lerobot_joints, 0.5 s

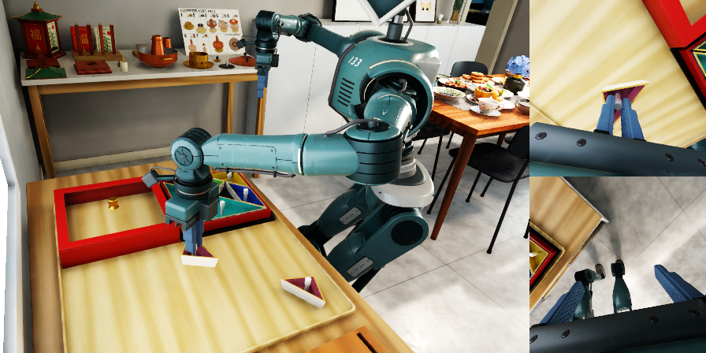R joints 101 51 -85 121 -77 98 -109, 373 -185 236, 0 0 -100, 0 -100 0, 110. L joints 103 78 -113 92 -87 80 -7, 424 483 107, 0 0 -100, -33 -94 0, 11. Torso joints 362. Base. Camera 255 1090 617, 6 -87 -49, -99 -11 8
{"right_j1.pos": 100.7, "right_j2.pos": 51.1, "right_j3.pos": -85.1, "right_j4.pos": 120.5, "right_j5.pos": -77.4, "right_j6.pos": 97.9, "right_j7.pos": -109.4, "right_grip.pos": 100, "left_j1.pos": 103.0, "left_j2.pos": 78.2, "left_j3.pos": -112.9, "left_j4.pos": 91.6, "left_j5.pos": -87.5, "left_j6.pos": 79.7, "left_j7.pos": -6.9, "left_grip.pos": 10, "t1.pos": 362.4, "forward.pos": 0.0, "left.pos": 0.0, "turn_left.pos": 0.0}

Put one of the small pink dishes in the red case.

{"right_j1.pos": 100.7, "right_j2.pos": 51.2, "right_j3.pos": -85.1, "right_j4.pos": 120.5, "right_j5.pos": -77.4, "right_j6.pos": 97.9, "right_j7.pos": -109.5, "right_grip.pos": 100, "left_j1.pos": 103.6, "left_j2.pos": 66.9, "left_j3.pos": -113.6, "left_j4.pos": 108.8, "left_j5.pos": -88.3, "left_j6.pos": 78.0, "left_j7.pos": 12.9, "left_grip.pos": 0, "t1.pos": 362.4, "forward.pos": -0.1, "left.pos": 0.1, "turn_left.pos": 0.0}
